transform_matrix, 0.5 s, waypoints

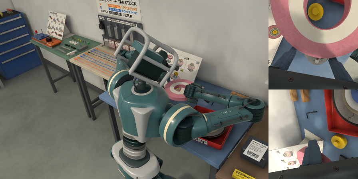R 418 0 169, 68 32 -66, -62 -22 -75, 0. L 345 197 185, 9 -2 -100, -93 -35 -8, 81. Base. Camera -440 -691 1007, 43 70 -57, 80 -59 -13
right matrix: 0.388 -0.622 0.681 0.418 -0.920 -0.223 0.321 0.000 -0.048 -0.751 -0.659 0.169; gripper: 0.000
left matrix: 0.348 -0.933 0.093 0.345 -0.936 -0.351 -0.019 0.197 0.050 -0.081 -0.995 0.185; gripper: 0.081
base: 0.000 0.000 0.000

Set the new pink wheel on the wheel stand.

right matrix: 0.423 -0.611 0.669 0.411 -0.903 -0.221 0.369 0.014 -0.077 -0.760 -0.646 0.175
left matrix: 0.328 -0.938 0.116 0.348 -0.939 -0.336 -0.066 0.186 0.102 -0.088 -0.991 0.189; gripper: 0.079
base: -0.010 0.018 0.039
